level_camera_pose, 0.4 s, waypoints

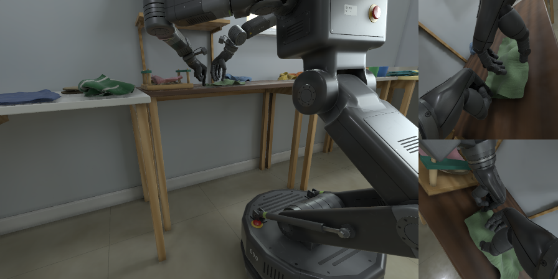R 50 29 1103, 0 100 0, -76 0 65, 35, tips 15 22 125, 21 71 125, 4 72 125, -12 72 122, -27 74 109. L -37 55 1132, 8 99 15, -50 17 -85, 0, tips 21 -44 80, 17 -47 124, 6 -44 74, -10 -40 66, -22 -39 60. Base. Camera 848, -1 32 95, 100 3 0
R512507526500600500424500565035t500500500i500500500m500500500r500500500l500500500 L491514533508599515450517415000t500500500i500500500m500500500r500500500l500500500 B500500500

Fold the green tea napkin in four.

R512511525499600500424499565035t500499500l500501500 L491514533508599514450516415000i500501499r500500501l500500501 B500501500
